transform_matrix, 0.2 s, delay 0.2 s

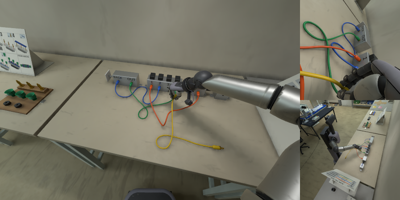R 549 -125 930, 13 -6 -99, 62 79 3, 6, tips 13 26 105, 20 42 105, 5 48 106, -8 36 48. Base. Head 0 49. Camera 129 -2 1385, 66 0 -75, 0 -100 0
matrix: -0.775 0.619 0.128 0.549 0.617 0.785 -0.057 -0.125 -0.136 0.035 -0.990 0.930; gripper: 0.006; thumb: 0.013 0.026 0.105; index: 0.020 0.042 0.105; middle: 0.005 0.048 0.106; ring: -0.008 0.036 0.048
base: 0.000 0.000 0.000
head: 0.002 0.850

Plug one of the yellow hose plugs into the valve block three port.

matrix: -0.930 0.343 0.135 0.604 0.346 0.938 0.005 -0.093 -0.125 0.051 -0.991 0.903; gripper: 0.000; thumb: 0.014 0.040 0.101; index: 0.019 0.037 0.103; middle: 0.005 0.041 0.103; ring: -0.008 0.036 0.047
base: 0.000 0.000 0.001
head: 0.003 0.850
